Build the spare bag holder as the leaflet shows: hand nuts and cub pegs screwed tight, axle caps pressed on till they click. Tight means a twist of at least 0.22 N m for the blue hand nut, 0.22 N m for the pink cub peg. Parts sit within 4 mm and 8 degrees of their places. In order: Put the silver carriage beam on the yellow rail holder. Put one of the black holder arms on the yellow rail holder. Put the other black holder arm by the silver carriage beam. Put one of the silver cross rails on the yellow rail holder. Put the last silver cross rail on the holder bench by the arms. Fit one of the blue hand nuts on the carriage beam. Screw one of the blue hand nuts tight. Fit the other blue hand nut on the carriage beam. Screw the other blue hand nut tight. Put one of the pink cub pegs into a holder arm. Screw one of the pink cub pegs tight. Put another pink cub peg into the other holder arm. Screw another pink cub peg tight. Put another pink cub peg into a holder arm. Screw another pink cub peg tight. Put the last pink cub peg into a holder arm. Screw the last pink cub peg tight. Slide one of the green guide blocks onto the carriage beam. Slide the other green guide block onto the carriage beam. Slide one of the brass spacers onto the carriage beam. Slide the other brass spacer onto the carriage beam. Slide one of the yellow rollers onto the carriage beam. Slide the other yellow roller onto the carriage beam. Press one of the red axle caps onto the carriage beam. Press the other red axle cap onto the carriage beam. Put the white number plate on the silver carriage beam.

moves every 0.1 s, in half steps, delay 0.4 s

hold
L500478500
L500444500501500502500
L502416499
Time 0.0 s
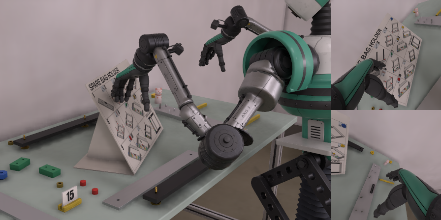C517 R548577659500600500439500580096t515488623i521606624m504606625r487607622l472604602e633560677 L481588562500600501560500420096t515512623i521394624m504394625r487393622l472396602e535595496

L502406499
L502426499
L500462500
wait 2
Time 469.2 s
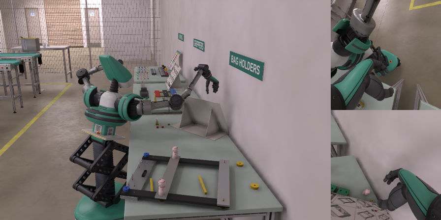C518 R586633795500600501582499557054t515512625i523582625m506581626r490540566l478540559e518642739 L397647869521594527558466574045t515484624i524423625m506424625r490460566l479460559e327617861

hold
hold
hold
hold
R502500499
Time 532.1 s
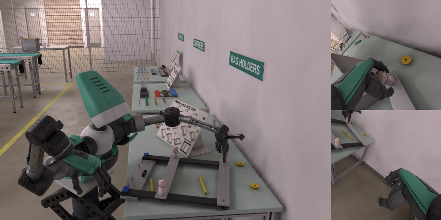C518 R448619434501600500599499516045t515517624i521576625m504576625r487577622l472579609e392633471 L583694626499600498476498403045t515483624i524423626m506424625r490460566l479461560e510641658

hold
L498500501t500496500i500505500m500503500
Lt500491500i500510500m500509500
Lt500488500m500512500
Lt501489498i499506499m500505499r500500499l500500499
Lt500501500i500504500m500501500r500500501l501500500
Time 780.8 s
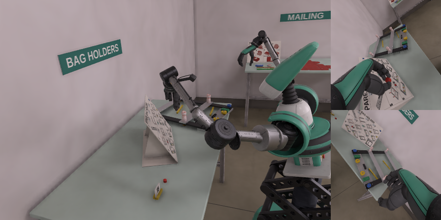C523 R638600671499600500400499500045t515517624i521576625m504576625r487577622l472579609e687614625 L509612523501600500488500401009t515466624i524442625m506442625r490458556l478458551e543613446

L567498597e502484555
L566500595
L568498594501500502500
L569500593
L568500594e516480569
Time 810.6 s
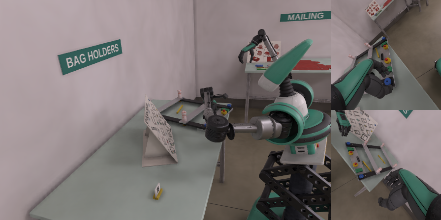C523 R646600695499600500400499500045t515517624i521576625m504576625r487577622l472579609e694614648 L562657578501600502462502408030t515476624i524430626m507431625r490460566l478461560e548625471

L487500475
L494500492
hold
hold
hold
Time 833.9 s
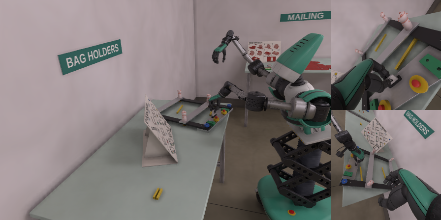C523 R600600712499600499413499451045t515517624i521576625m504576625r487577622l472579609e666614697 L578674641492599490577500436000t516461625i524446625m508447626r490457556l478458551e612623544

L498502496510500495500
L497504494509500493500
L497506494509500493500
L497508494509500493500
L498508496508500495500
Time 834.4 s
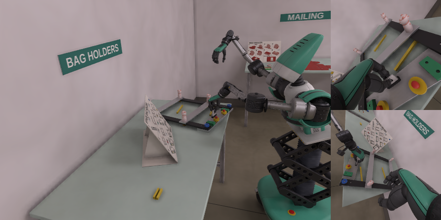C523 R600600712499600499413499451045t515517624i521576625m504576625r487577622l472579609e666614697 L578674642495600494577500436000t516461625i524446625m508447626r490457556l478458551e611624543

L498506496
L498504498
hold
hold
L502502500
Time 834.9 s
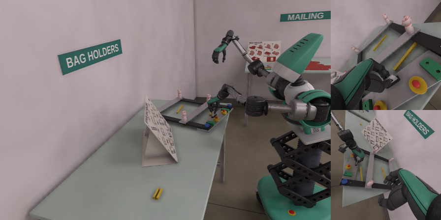C523 R600600712499600499413499451045t515517624i521576625m504576625r487577622l472579609e666614697 L578676641501600502577501436000t516461625i524446625m508447626r490457556l478458551e610627538

hold
hold
L500502500
Lt500485495i499506498m498509496
L500502500498500498500t500495499i500502500m499503499
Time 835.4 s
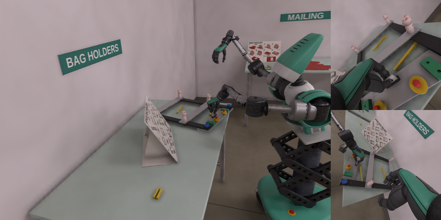C523 R600600712499600499413499451045t515517624i521576625m504576625r487577622l472579609e666614697 L578676641501600503577501436000t516461625i524446625m508447626r490457556l478458551e610627538

L500502500498500496500t500501500i500499500m500499500
Lt500501500
L500498500t500501499i500498499m501498499
L500486500t500502500i500497500m500498500
L500468500t500505499i500494500m500493499r500501501l500501501
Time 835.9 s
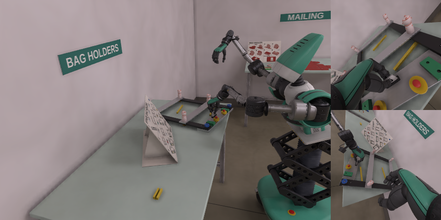C523 R600600712499600499413499451045t515517624i521576625m504576625r487577622l472579609e666614697 L578676641501600502577501436001t516462625i524446626m508447626r490457556l478458551e610627538

L506446497t500507500i500493501m499491500r500502504e502468498
L511428493t500505500i500495500m499493500l500501504
L525424486m499497500r500501507
L540430480l501501506
L552438475r500500504l501500503
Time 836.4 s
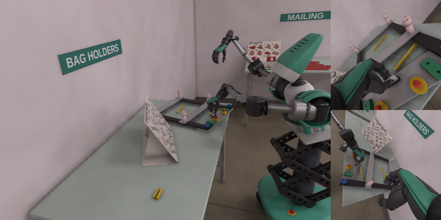C523 R600600712499600499413499451045t515517624i521576625m504576625r487577622l472579609e666614697 L578674641502600502577499436008t516465625i524441625m508443626r490457556l478459551e610626539

L552444473r500500502l500500503
L544456478l500500502
L535468483r500500501l501501502
L521482488e503480490
L513490493e502488498
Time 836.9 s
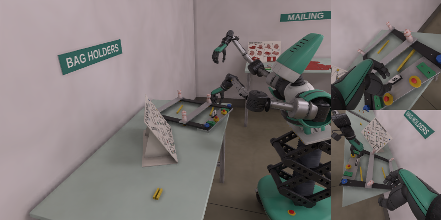C523 R600600712499600499413499451045t515517624i521576625m504576625r487577622l472579609e666614697 L585657637502600502577500436019t516470625i524437625m507436625r490459564l478460557e610617534

L508494497e502492498
Le500500500
hold
hold
hold
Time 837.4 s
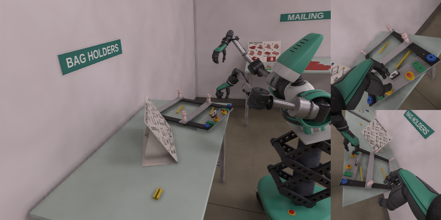C523 R600600712499600499413499451045t515517624i521576625m504576625r487577622l472579609e666614697 L593649632502600501577499436019t516470625i524437625m507436625r490459566l479461559e610613530

hold
hold
hold
hold
hold
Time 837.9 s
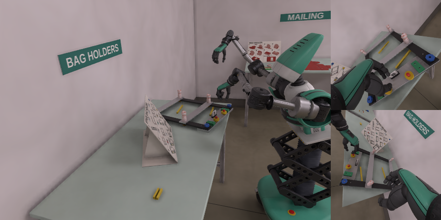C523 R600600712499600499413499451045t515517624i521576625m504576625r487577622l472579609e666614697 L593649632502600501577499436019t516470625i524437625m507436625r490459566l479461559e610612530

hold
hold
hold
hold
hold
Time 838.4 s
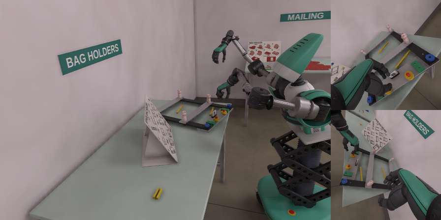C523 R600600712499600499413499451045t515517624i521576625m504576625r487577622l472579609e666614697 L593649632502600501577499436019t516470625i524437625m507436625r490459566l479461559e610612530

done
